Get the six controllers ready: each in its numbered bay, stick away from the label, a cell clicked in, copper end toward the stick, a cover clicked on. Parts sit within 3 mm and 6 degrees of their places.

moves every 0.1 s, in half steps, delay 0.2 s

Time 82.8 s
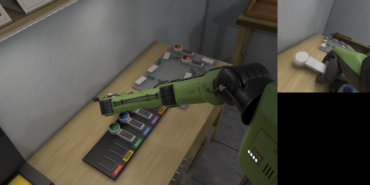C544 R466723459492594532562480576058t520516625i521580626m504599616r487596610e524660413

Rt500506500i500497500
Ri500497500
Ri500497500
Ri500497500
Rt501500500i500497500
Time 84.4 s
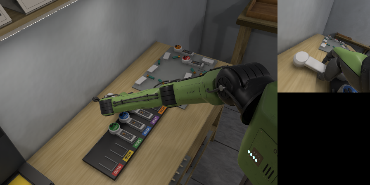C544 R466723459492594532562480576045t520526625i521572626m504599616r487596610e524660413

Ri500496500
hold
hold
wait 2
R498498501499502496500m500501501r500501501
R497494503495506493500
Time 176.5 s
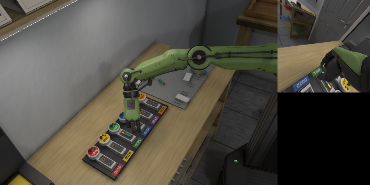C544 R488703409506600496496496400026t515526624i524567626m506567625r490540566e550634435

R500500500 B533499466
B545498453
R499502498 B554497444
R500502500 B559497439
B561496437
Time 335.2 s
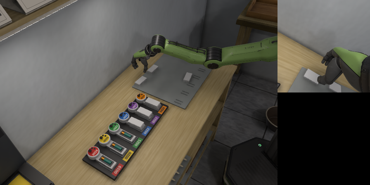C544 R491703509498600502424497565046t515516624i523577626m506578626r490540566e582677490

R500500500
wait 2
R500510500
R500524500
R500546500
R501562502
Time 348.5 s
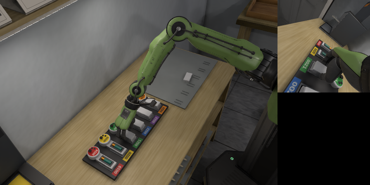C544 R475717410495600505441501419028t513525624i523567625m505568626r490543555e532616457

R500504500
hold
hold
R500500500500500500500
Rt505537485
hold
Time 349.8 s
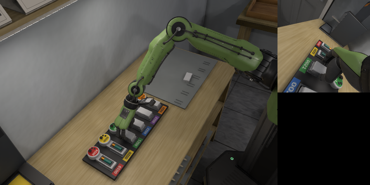C544 R475716410496600505441501419030t514523624i524567626m506568626r490543555e532616457

Rt501491500i500509500m500508500r500498504
Rt501494500i501506500m500506500r500497506
Rt501497500r500497507
Rm501501499r500499506
Rr500500504
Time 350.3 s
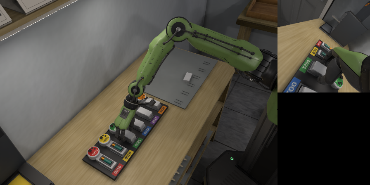C544 R475717410496600505441502419046t514516624i523577626m505577626r490541559e532616457

Rr500500503
hold
Rr500500501
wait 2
R500496500
R500488500e500490500
R500478500e499478498
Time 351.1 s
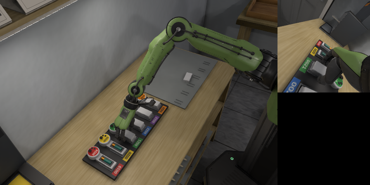C544 R475717410496600505441502419047t514516624i524577626m506578625r490540566e532616457

R502470499e500470500
R502462499e501464502
R502454499e501458502
R500448500e502454506
R503444501e502454506
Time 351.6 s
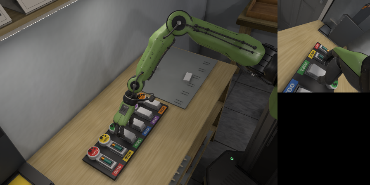C544 R475710410496600505441502419047t514516624i524577626m506578625r490540566e532610457

R503450501e501456504
R503452501e500456500
R502454499e500456500
R502450499e500456500
R503450501e501456502
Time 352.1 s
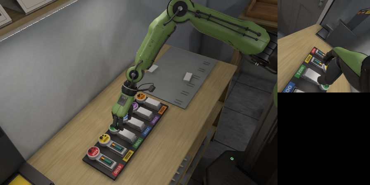C544 R475697410496600504442501419047t514516624i524577626m506578625r490540566e532597457

R501452502e501456502
R503454501e500456500
R503454501e500456500
R503452501e500456500
R503452501e500456500
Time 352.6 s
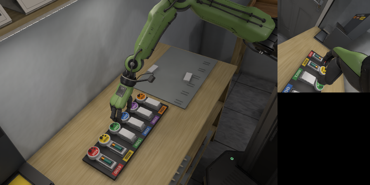C544 R475684410496600504442501419047t514516624i524577626m506578625r490540566e532585457

R503450501e501456502
R503452501e500456500
R503452501e500456500
R503452501e500456500
R503454501e500456500
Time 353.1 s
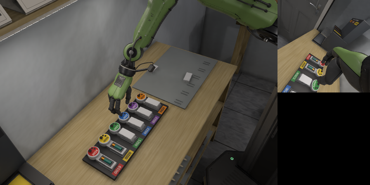C544 R475671410496600503442501419047t514516624i524577626m506578625r490540566e532572458

R503454501e499456498
R502452499e500456500
R502452499e500456500
R503458501e499456498
R503466501e498460494
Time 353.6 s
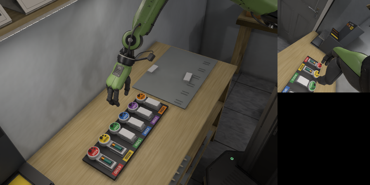C544 R475658410496600504442501419047t514516624i524577626m506578625r490540566e532560457

R500476500e499472496
R500488500e499486498
hold
hold
hold
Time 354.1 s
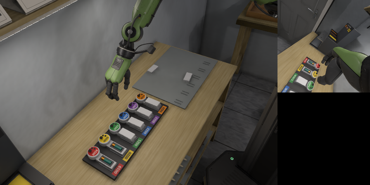C544 R475651410496600505441502419047t514516624i524577626m506578625r490540566e532551457

hold
hold
B494500499
B481500497
B467500498
B455499502
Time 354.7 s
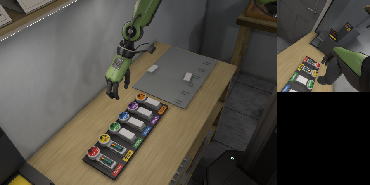C544 R476652412497600505440502420047t514516624i524577626m506578625r490540566e533551458

B446499501
B442499498
B443499496
B449499496
B459499497
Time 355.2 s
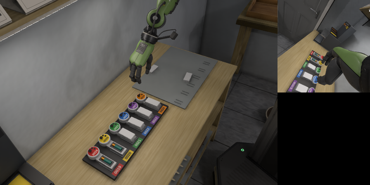C544 R498651434496600505438502421047t514516624i524577626m506578625r490540566e554551476

B472499499
B486498500
hold
hold
hold
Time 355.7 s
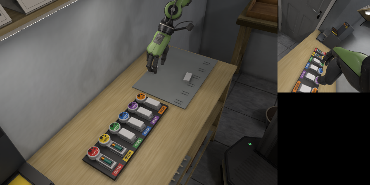C544 R512651445496600505438501422047t514516624i524577626m506578625r490540566e570551489

hold
hold
R502498499
hold
hold
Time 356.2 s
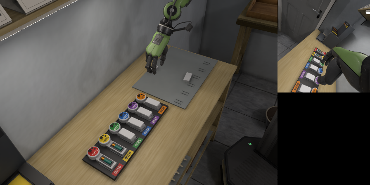C544 R511651445496600505437502422047t514516624i524577626m506578625r490540566e570551489

hold
R503510514498508501500 B500500500
R505526530496516499500
R510550556494530500500
R515568577490542502500
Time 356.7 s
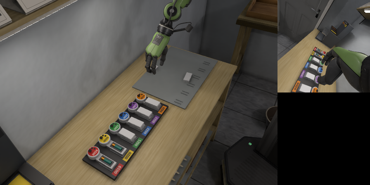C544 R511653447496600504434501425047t514516624i524577626m506578625r490540566e570552490

R527578590489550500500
R534578594491550499500
R544576592494550500500
R552572590496550499500
R559570587497550499500
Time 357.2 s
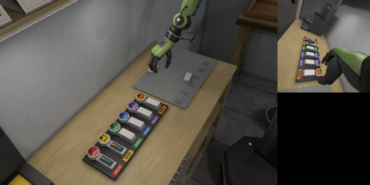C544 R517672469497600497410496457047t514516624i524577626m506578625r490540566e576566507

R566568587499550498500
R573564582499548498500
R579560577501546497500
R586556573503546497500
R587550568503546497500
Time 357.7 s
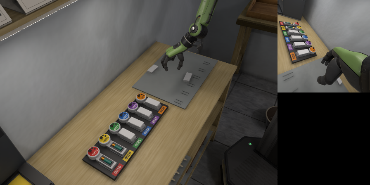C544 R533689490496600495400496498047t514516624i524577626m506578625r490540566e590583524

R581542558503540497500
R570532545503532497500
R550520531503522497500
R532512518503512497500
R515506507
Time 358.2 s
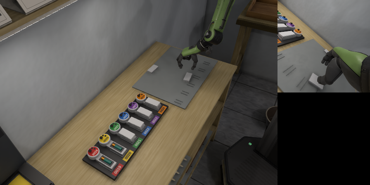C544 R555702508498600499408498538047t514516624i524577626m506578625r490540566e608595533

hold
R500498500500500500500
hold
hold
R501508502
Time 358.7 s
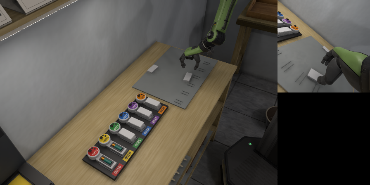C544 R558703510499600500409499541047t514516624i524577626m506578625r490540566e610596534

R499518504
R498536507
R496554508
R497566503
R496564499
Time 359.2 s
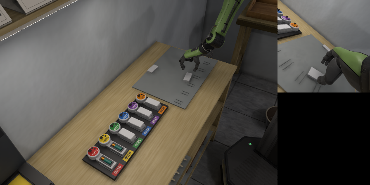C544 R558707511498600500409499541047t514516624i524577626m506578625r490540566e617604535

R497546499499502498500
R497528499
R497514499
R498506501
hold
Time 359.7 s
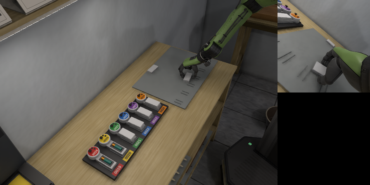C544 R558721511500600500409500542047t514516624i524577626m506578625r490540566e629624529

hold
R500500500502500499500
hold
hold
Rt501504500i500495499m500496500
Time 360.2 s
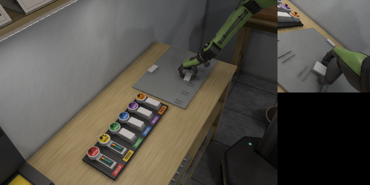C544 R558722511500600500409500542047t514516624i524577626m506578625r490540566e629625528

Rt501505500i500494499
Ri500495500m500496500
Rt500504500i500496500m500496500
Rt500504500i500496500m500496500
Ri500495500m500496500
Rt500504500i500496500m500496500
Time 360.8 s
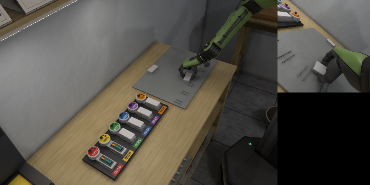C544 R558722511500600500409500542036t515521624i524571625m506573625r490540566e629625528

Rt500499500i500501500m500496500
Rt500501500i500499500m499500500
Rt501515497i499492498m500494498r500500499
Rt503531491i498485496m499488495r500500497
Rt504539484i497480493m499482492
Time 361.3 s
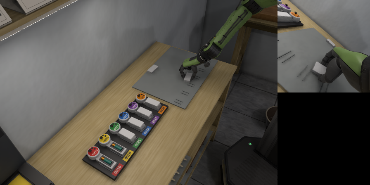C544 R558722511500600500409500542033t515521624i524569625m506569625r490540566e629625528

R500498500r500500497
R500492500t504537485i497478493m500481493r500500497
R498482501501500502500
R500462500r500500497
R501442502501500502500
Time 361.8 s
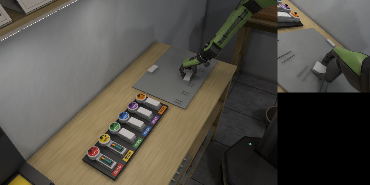C544 R558722511500600500409500542028t515525624i523568625m505568625r490540562e629624528

R503430503501500502500t504538484m499482492r500501497
R498432505500498500500
R477458519499486496500
R455486540500474494500r500501499
R445500559500468494500
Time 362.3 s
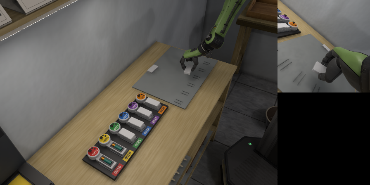C544 R557707512498600501409498541028t515525624i523567626m506568625r490541558e616603535

R446502569501466496500
R459500575499464496500t503538484r500501499
R478498578499464496500
R497498580499466496500
R517498581497468497500
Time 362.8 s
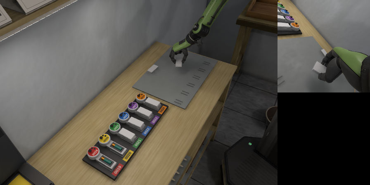C544 R545705528503600500401503513028t515525624i523567626m506568625r490542557e608596533

R539498584495470498500
R555496580495472498500
R563496568495474498500
R560494553496480499500
R545494535497486499500
